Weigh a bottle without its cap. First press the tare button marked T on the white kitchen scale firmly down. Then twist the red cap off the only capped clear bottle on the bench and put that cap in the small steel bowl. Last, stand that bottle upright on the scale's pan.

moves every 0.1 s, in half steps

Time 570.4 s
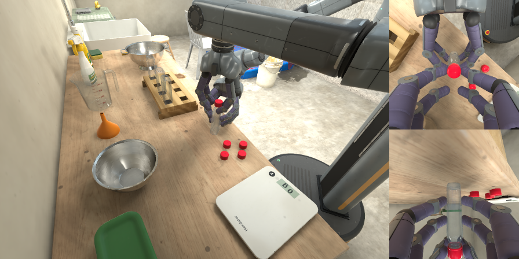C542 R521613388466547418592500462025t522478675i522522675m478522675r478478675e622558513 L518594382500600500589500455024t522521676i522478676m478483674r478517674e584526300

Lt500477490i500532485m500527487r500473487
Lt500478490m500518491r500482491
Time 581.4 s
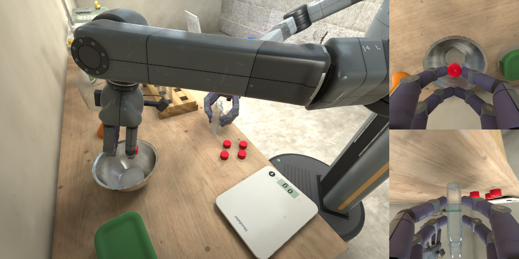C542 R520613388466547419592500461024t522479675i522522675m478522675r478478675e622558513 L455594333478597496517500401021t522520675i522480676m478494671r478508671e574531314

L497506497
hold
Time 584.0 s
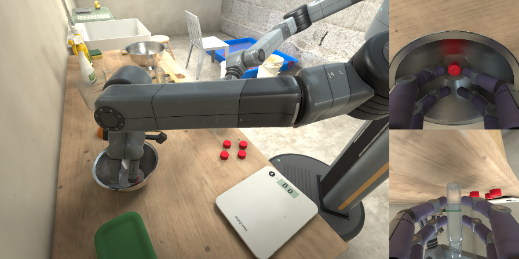C542 R521613388466547418592500462024t522479675i522522675m478522675r478478675e622558513 L452618331476597496517500401031t522525676i522475676m478483673r478518673e572538320

L502498501m500493502r500507502
L503484500m500496502r500504502
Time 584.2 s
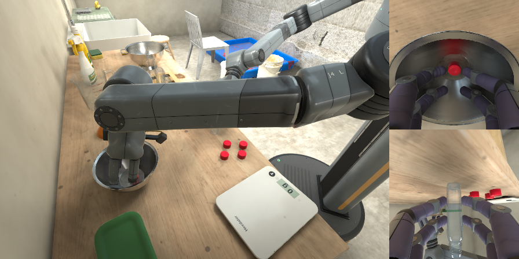C542 R521613388466547418592500462024t522479675i522522675m478522675r478478675e622558513 L452618331476597496517500401032t522525676i522474676m478477675r478523674e572538320

L504464501
L507434501m500498501r500501501
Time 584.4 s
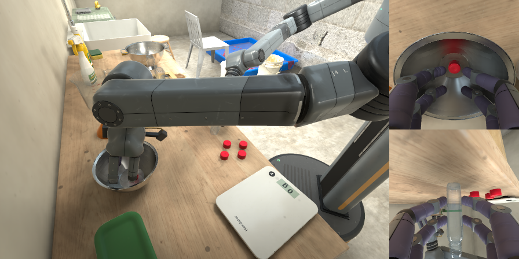C542 R520613388466547418592500462024t522479675i522522675m478522675r478478675e622558513 L452615331476597496517500401032t522525676i522474676m478476676r478525675e573537319

L512414505m500499500
L529406519501502498500
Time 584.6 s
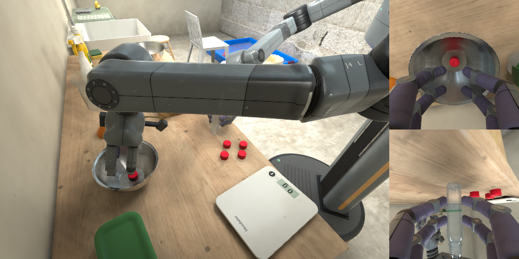C542 R521613388466547418592500462024t522479675i522522675m478522675r478478675e622558513 L453604332475597496517500401032t522525676i522474676m478475676r478525676e574534315

L547410537501504498500
L567434557500506497500
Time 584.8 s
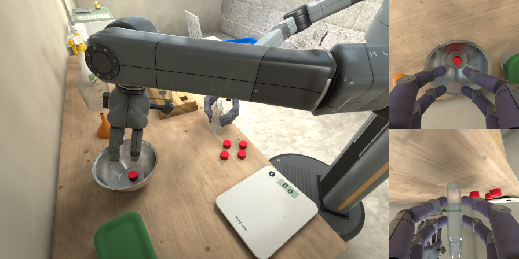C542 R521613388466547418592500462024t522479675i522522675m478522675r478478675e622558513 L458594336475597496515500401032t522525676i522474676m478474676r478525676e577532310

L581460571500506494500
L588476579501508493500
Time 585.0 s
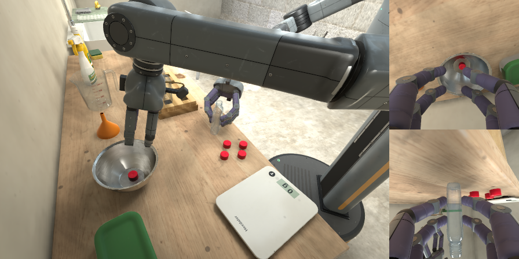C542 R521613388466547418592500462024t522479675i522522675m478522675r478478675e622558513 L467589343476597496513499401032t522525676i522474676m478474676r478525676e581530305

R500500500 L589480580502510494500
L589480580502510494500
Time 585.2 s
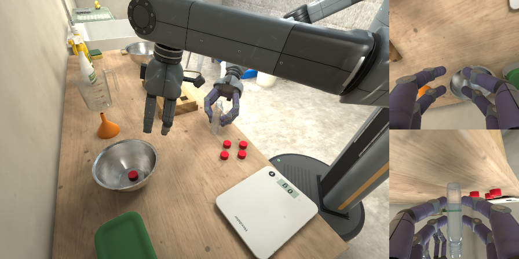C542 R521613388466547418592500462024t522479675i522522675m478522675r478478675e622558513 L477587352477597497509499400032t522525676i522474676m478474676r478525676e584529301

Ri499478492m499478492r499523490 L589478580501508493500
L588480582501508493500
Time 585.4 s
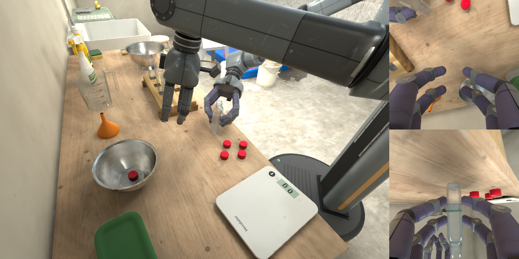C542 R521613388466547418592500462024t522479675i522522675m478522675r478478675e622558513 L487585361479598498506499400032t522525676i522474676m478474676r478525676e586528299

L588480582502508494500
L587480580502508494500
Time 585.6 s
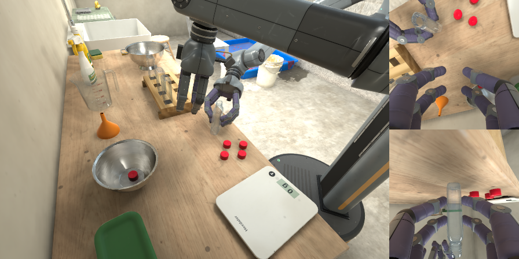C542 R521613388466547418592500462025t522479675i522523675m478522675r478478675e622558513 L497582370480598499503499400032t522525676i522474676m478474676r478525676e587527298

L586484578501508496500
L577508570501506496500
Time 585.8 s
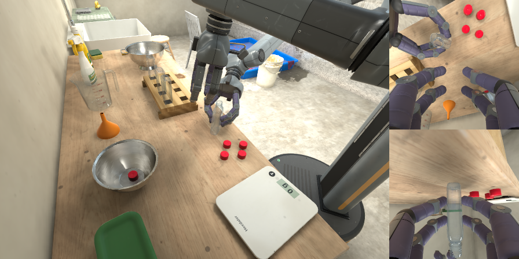C542 R521613388466547418592500462025t522479675i522523675m478522675r478478675e622558513 L506581379481598500500500400032t522525676i522474676m478474676r478525676e587528298

L562532557
L535546532
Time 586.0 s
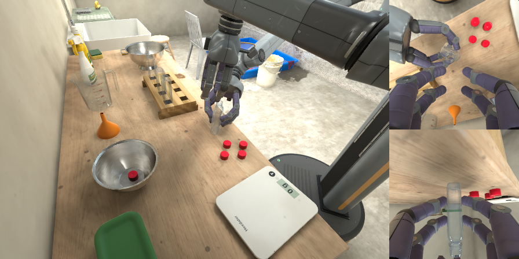C542 R521613388466547418592500462025t522479675i522523675m478522675r478478675e622558513 L514584385482598500499500400032t522525676i522474676m478474676r478525676e586529299

L513548513
L502542504
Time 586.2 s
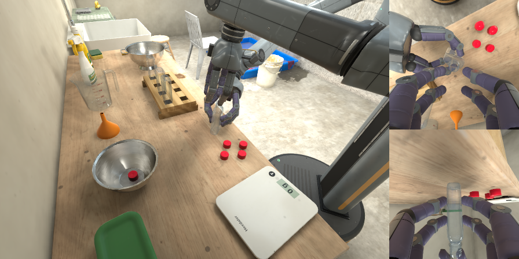C542 R521613388466547418592500462025t522479675i522523675m478522675r478478675e622558513 L515589387482598500499500400032t522525676i522474676m478474676r478525676e587531299

L500532500
L501518498
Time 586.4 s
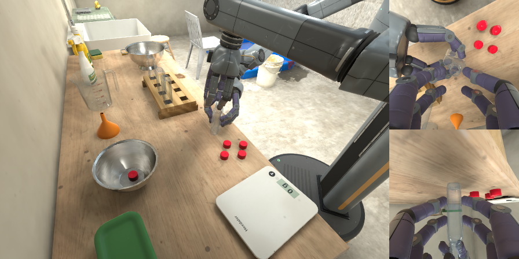C542 R521613388466547418592500462025t522479675i522523675m478522675r478478675e622558513 L515593387483598500499500400032t522525676i522474676m478474676r478525676e587532300

hold
hold
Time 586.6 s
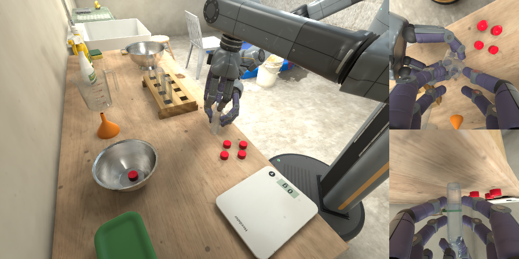C542 R521613388466547418592500462025t522479675i522523675m478522675r478478675e622558513 L515594387483598500499500400032t522525676i522474676m478474676r478525676e587532299

Ri499478491m499478492r499523490
Rt500513495i499483494m499483494r499518493 Lt500496500i500505499m500504500r500496500
Rt500504498i500494498m500494498r500506498 Lt500489500i500513499m500512500r500488500
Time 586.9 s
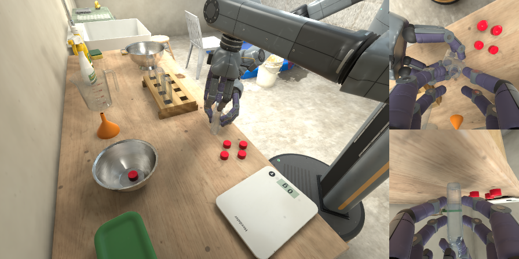C542 R521613388466547418592500462025t522479675i522523675m478522675r478478675e622558513 L515594387483598500499500400030t522524676i522475676m478475676r478524676e587532299

Rt500499500i500501500m500501500r500499500 Lt500489500i500512500m500512500r500488500
Rt500498500i500502500m500502500r500498500 Lt500498499i500503499m500504499r500496499
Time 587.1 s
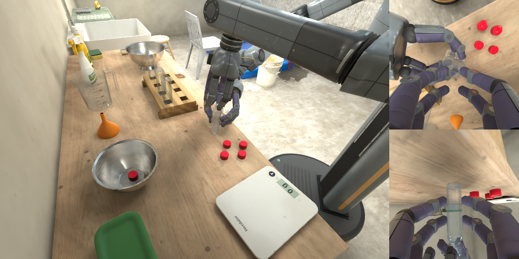C542 R521613388466547418592500462027t522477675i522524675m478524675r478477675e622558513 L515594387483598500499500400019t522519677i522481677m478483676r478516676e587532299

Rt500497500i500503500m500503500r500498500 Lt500493496i500512494m500508495r500492495
Rt500497500i500503500m500503500r500497500 Lt500486493i500521489m500516491r500484491
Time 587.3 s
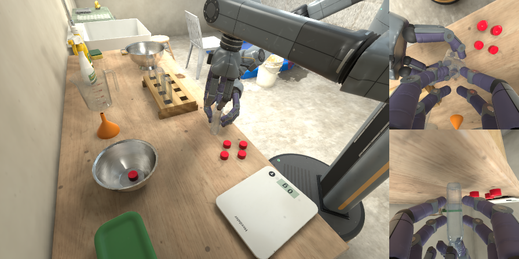C542 R521613388466547418592500462031t522475675i522526675m478525675r478475675e622558513 L515594387483598500499500400019t522519676i522481676m478486674r478514674e587532299

Rt500488500i500512500m500512500r500487500 Lt500483493i500524489m500518491r500481491
Rt500488501m500512501 Lt500482493i500524490m500514494r500486494
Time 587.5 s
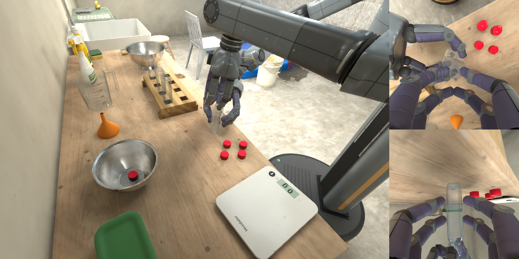C542 R521613388466547418592500462039t522471675i522529675m478529675r478471675e622558513 L515594387483598500499500400017t522519675i522483675m478492671r478507671e587532299

Rr500490501
Rt500496500i500504500 Li500524490
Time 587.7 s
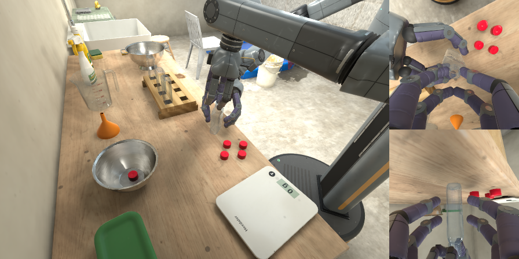C542 R521613388466547418592500462054t522463676i522537675m478537676r478463675e622558513 L515594387483598500499500400017t522518675i522482675m478493671r478507671e587532299

Rt500498500 Lt500488496i500517494m500506498r500494498
Rm500501500 Lt500493498i500511497m500500501r500500501
R502498501 L500496500
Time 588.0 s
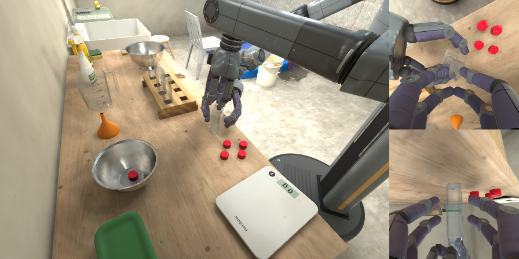C542 R521613388466547418592500462057t522462676i522538675m478538676r478462676e622558513 L515594387483598500499500400017t522519676i522482675m478492672r478508672e587532299

R507492514 L500478500t500492497
R512484529 L501456496m500501499r500499499
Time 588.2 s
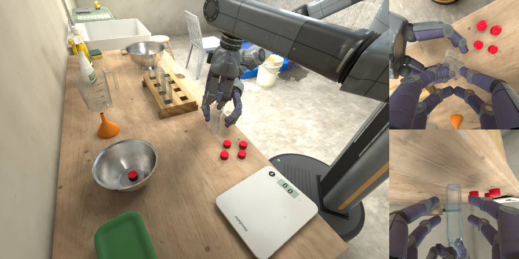C542 R521612389466547419592500461057t522461676i522538675m478538676r478462676e622558514 L515592387483598500499500400018t522519676i522482676m478491673r478508673e587531299

R520470548 L509434471
R527458564 L519426443
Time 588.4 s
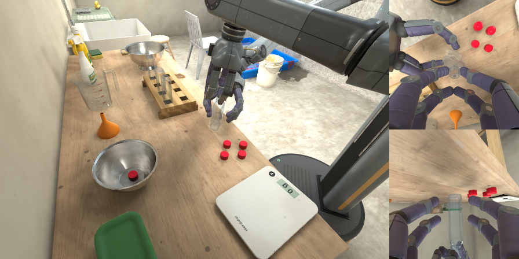C542 R523609394466547419592500461057t522461676i522538675m478538676r478462676e625557519 L516585384483598500499500400018t522519676i522482676m478491672r478508672e588528297

R530446567 L527450418500498500500t500491496i500513495m500503499r500497499
R530438564e534466562 L531482404500496500500t500489496i500515494m500505498r500495498
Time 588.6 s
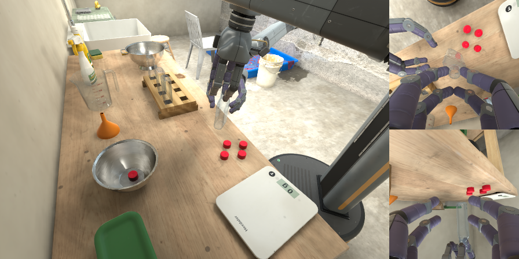C542 R526604402466547419592500461057t522461676i522538675m478538676r478462676e629554526 L519579375482598500500500400018t522519676i522482676m478491672r478508672e595520291

R525434555e529462556 L530496399t500488495i500518493m500507497r500493497
R518430547 L530498402500496497500t500486494i500521491m500509495r500491495
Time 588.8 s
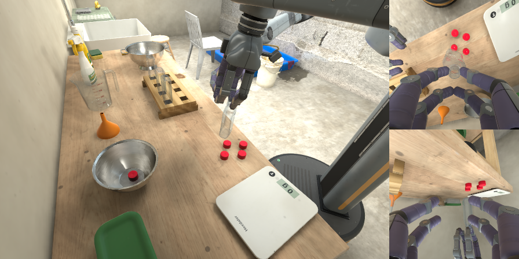C542 R529596408466547419592500461057t522461676i522538675m478538676r478462676e633550533 L522578364482598500501500400017t522518676i522482676m478492672r478507672e604509284

R515432538 L530500402t500488495i500518493m500507497r500493497e584412469
R512446529 L531500395500496500500t500490496i500515494m500504498r500496498e593420476
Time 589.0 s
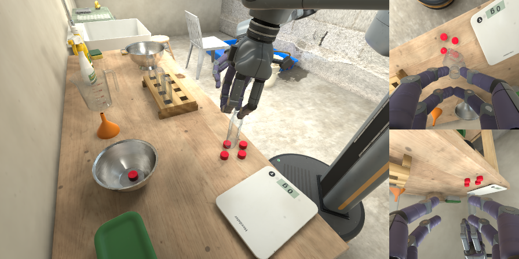C542 R531589413466547419592500461057t522461676i522538675m478538676r478462676e635547537 L525578353483598499502500400017t522518676i522482676m478492672r478507672e613499281

R510462519 L534500385500496500500t500493497i500511496m500500501r500500501
R505478509 L538500380500496497500
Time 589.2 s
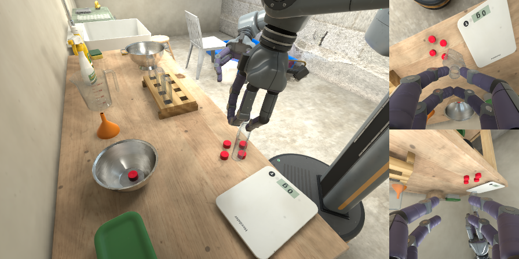C542 R532584415466547419592500461057t522461676i522538675m478538676r478462676e637545539 L529578340482598499504500400017t522519676i522482676m478492672r478508672e624489279

L536502379501496498500m500501500r500499500
L534506382500496500500
